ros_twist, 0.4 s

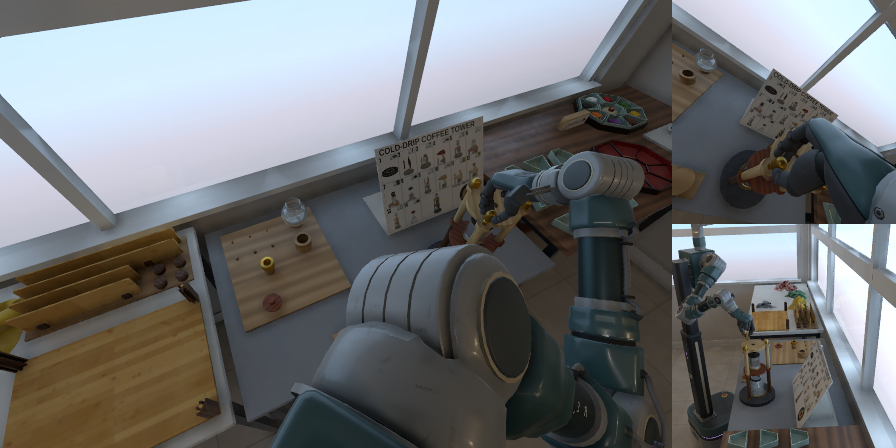R -16 -584 352, -1 0 -100, 68 -73 0, 14, tips 15 30 124, 24 59 126, 6 60 125, -10 42 56, -22 42 51. Base. Head -61 53. Camera 83 -70 846, 29 -53 -80, -88 -48 0

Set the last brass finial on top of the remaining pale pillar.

twist: {linear: {x: 0.006, y: 0.001, z: -0.014}, angular: {x: 0.00, y: 0.00, z: 0.00}}
gripper: {position: 0.000}
thumb: {thumb_x: 0.000, thumb_y: 0.000, thumb_z: 0.000}
index: {index_x: 0.000, index_y: 0.000, index_z: 0.000}
middle: {middle_x: 0.000, middle_y: 0.000, middle_z: 0.000}
ring: {ring_x: 0.000, ring_y: 0.000, ring_z: 0.000}
little: {little_x: 0.000, little_y: 0.000, little_z: 0.000}
cmd_vel: {linear: {x: 0.000, y: 0.000}, angular: {z: 0.000}}
head: {pan: 0.00, tilt: 0.00}
